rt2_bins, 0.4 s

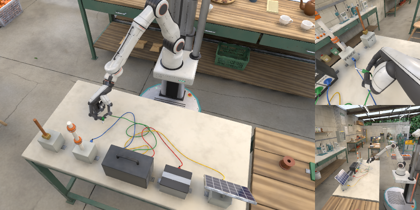R 706 -251 929, 61 46 -64, 46 -87 -19, 0, tips 25 51 154, 26 79 156, 9 64 89, -15 61 79, -31 60 72. Base. Camera 1320 202 1985, -60 -14 -79, -26 97 3

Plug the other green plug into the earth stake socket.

0 148 56 124 114 133 86 255 128 128 128 128 128 128 128 128 128 128 128 128 128 128 128 128 128 128
